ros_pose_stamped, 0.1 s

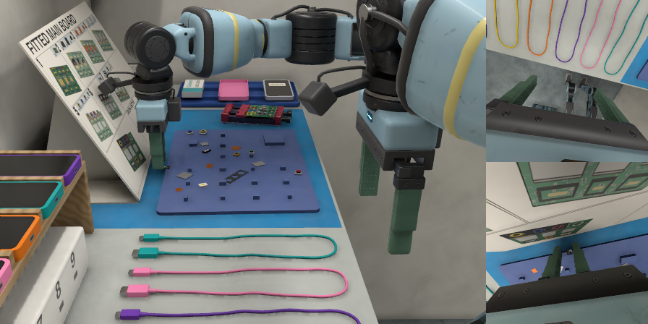R 692 -181 26, -1 -1 -100, -1 -100 1, 22. L 404 226 142, 0 0 -100, 0 -100 0, 110. Base. Camera 572 722 426, -3 -91 -41, -100 4 0
right_pose: {position: {x: 0.6921, y: -0.1813, z: 0.0258}, orientation: {x: 1.000, y: -0.006, z: -0.004, w: 0.004}}
right_gripper: {position: 0.0223}
left_pose: {position: {x: 0.4044, y: 0.2259, z: 0.1415}, orientation: {x: 1.000, y: 0.000, z: 0.000, w: 0.001}}
left_gripper: {position: 0.1100}
base: {forward: 0.0000, left: 0.0000, turn_left: 0.000}

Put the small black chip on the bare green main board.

right_pose: {position: {x: 0.6911, y: -0.1836, z: 0.0209}, orientation: {x: 1.000, y: -0.006, z: -0.004, w: 0.004}}
right_gripper: {position: 0.0177}
left_pose: {position: {x: 0.4045, y: 0.2258, z: 0.1415}, orientation: {x: 1.000, y: 0.000, z: 0.000, w: 0.001}}
